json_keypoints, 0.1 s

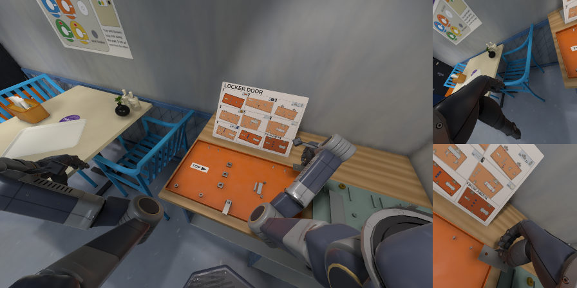R 464 -478 96, 0 0 -100, 84 -54 0, 4, tips 15 35 124, 24 53 126, 5 55 125, -10 43 56, -22 42 51. L 449 350 222, 0 0 -100, -100 0 0, 96, tips 15 12 123, 21 -106 124, 4 -106 125, -13 -107 122, -28 -104 102. Base. Camera 112 -16 667, 67 -13 -73, -19 -98 0
{"right": {"points": [464.2, -477.8, 216.2, 453.8, -471.4, 96.2, 474.3, -484.7, 96.2], "thumb": [14.7, 34.5, 124.2], "index": [24.3, 53.1, 125.5], "middle": [5.4, 54.8, 124.9], "ring": [-10.4, 43.1, 55.6], "little": [-22.1, 42.0, 50.8]}, "left": {"points": [449.1, 350.0, 341.9, 390.9, 350.3, 222.1, 506.9, 350.3, 221.8], "thumb": [15.0, 12.0, 123.1], "index": [21.1, -105.7, 124.2], "middle": [4.0, -106.2, 125.3], "ring": [-12.6, -106.9, 121.5], "little": [-28.2, -104.4, 102.2]}, "base": [0.0, 0.0, 0.000]}

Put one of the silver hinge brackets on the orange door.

{"right": {"points": [494.2, -439.3, 207.5, 485.7, -433.5, 87.5, 502.6, -444.4, 87.5], "thumb": [17.3, 56.9, 115.6], "index": [21.1, 41.3, 120.6], "middle": [5.1, 45.0, 120.1], "ring": [-10.7, 43.4, 55.5], "little": [-21.7, 42.0, 50.7]}, "left": {"points": [449.1, 350.2, 342.0, 390.9, 350.4, 222.1, 506.9, 350.3, 221.9]}, "base": [0.1, 0.2, 0.000]}
